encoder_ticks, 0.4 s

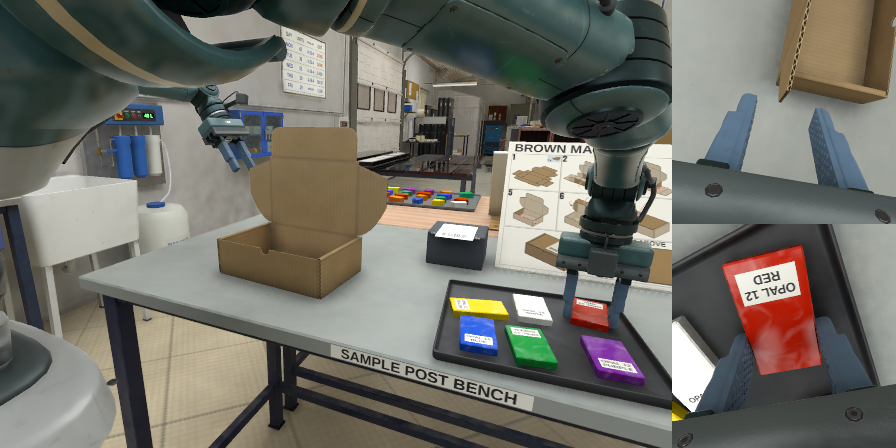R joints 74 45 -102 35 103 -67 -5, 543 -503 878, 0 1 -100, -10 -99 -1, 47. L joints 90 32 -98 43 132 -82 -87, 609 222 1066, -5 -58 -81, -100 6 2, 42. Torso joints 494. Base. Camera -108 -389 1157, 87 43 -25, 45 -89 0
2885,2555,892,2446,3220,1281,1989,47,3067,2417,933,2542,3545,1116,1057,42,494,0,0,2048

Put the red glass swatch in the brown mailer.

2966,2628,890,2609,3169,1230,2087,37,3067,2417,933,2541,3545,1116,1057,42,494,0,0,2048
